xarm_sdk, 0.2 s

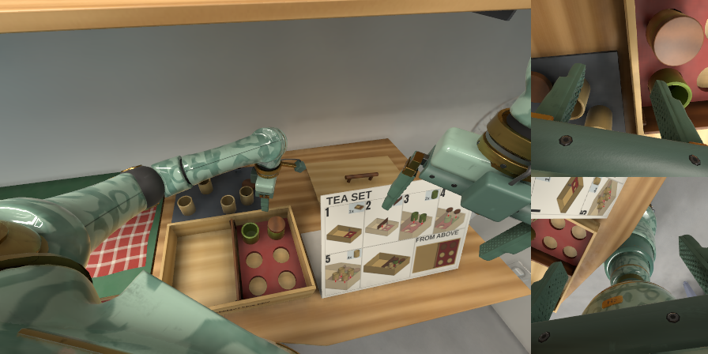R 343 -116 389, 0 1 -100, -21 -98 -1, 110. L 466 190 121, -1 1 -100, -97 -26 1, 65. Base. Head 25 48. Camera 116 33 641, 61 28 -74, 42 -91 0
right.set_servo_cartesian([343.1, -115.6, 389.4, -179.5, 0.3, -12.4])
right.set_gripper_position(850)
left.set_servo_cartesian([465.7, 190.0, 120.6, 179.7, 0.5, -75.2])
left.set_gripper_position(504)
base.move(0.0, 0.0, 0.0)
head.move(24.9, 48.0)

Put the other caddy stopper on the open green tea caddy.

right.set_servo_cartesian([342.8, -115.6, 389.4, -179.5, 0.3, -12.4])
left.set_servo_cartesian([479.6, 208.4, 119.2, 179.7, 0.5, -66.7])
left.set_gripper_position(527)
base.move(0.1, 0.0, 0.0)
